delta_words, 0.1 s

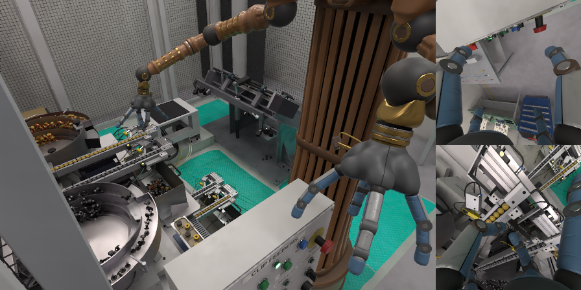R -456 803 1338, -17 97 -14, 60 -1 -80, 15, tips 0 -20 179, 146 0 157, 0 15 178, -143 0 160. L 240 458 336, -23 92 -33, 40 40 83, 195, tips 0 110 179, 110 0 179, 0 -110 179, -110 0 179. Base. Camera 1220, -3 58 81, 100 5 0

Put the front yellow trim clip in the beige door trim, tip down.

R left 1 down 5 away 2 tipaway 0 close 7t500503499i498500502m500498498r498500498 L right 0 tipaway 0i500500500 B500500500
